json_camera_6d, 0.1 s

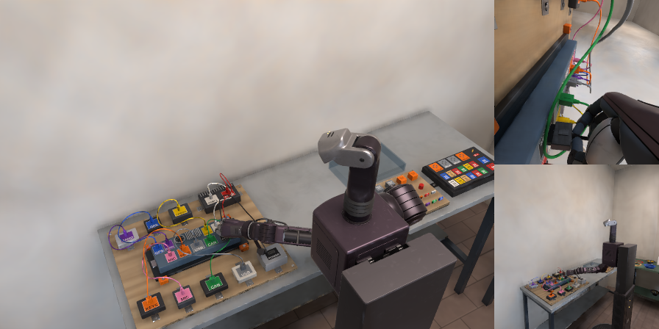R -84 221 1624, -36 -13 92, -93 8 -36, 0, tips 11 32 90, 16 45 92, 6 38 53, -9 36 47, -18 35 43. Base. Camera 1311, -6 -75 -65
{"arm": {"position": [-0.084, 0.221, 1.624], "rotation": [0.029, 0.988, 0.150, -0.931, 0.081, -0.356], "gripper": 0.000, "thumb": [0.011, 0.032, 0.090], "index": [0.016, 0.045, 0.092], "middle": [0.006, 0.038, 0.053], "ring": [-0.009, 0.036, 0.047], "little": [-0.018, 0.035, 0.043]}, "base": [0.000, 0.000, 0.000]}

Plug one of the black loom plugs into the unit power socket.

{"arm": {"position": [-0.081, 0.224, 1.629], "rotation": [0.052, 0.988, 0.144, -0.924, 0.102, -0.368], "gripper": 0.000, "thumb": [0.016, 0.043, 0.084], "index": [0.018, 0.033, 0.084], "middle": [0.006, 0.037, 0.054], "ring": [-0.009, 0.036, 0.047], "little": [-0.018, 0.035, 0.043]}, "base": [0.000, 0.000, 0.000]}
